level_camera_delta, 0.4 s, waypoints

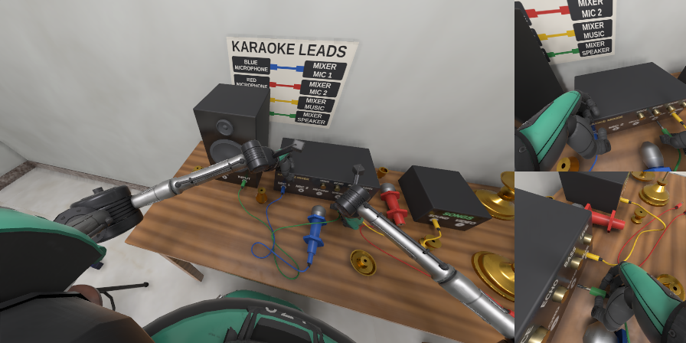R 287 566 314, -22 85 48, 90 37 -24, 3, tips 18 33 107, 18 58 108, 7 45 63, -10 43 56, -22 42 51. L 118 443 389, 51 85 -8, -15 0 -99, 15, tips 17 -26 106, 17 -68 108, 7 -44 74, -10 -41 66, -22 -39 59. Base. Head 14 45. Camera 595, -1 74 67, 100 1 0

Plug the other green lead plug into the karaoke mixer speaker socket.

R501500505503501500497t500503498i501494497m500500501r500500500l501499501 L500500500t500499500i500500500m500500500r500500500l500500500
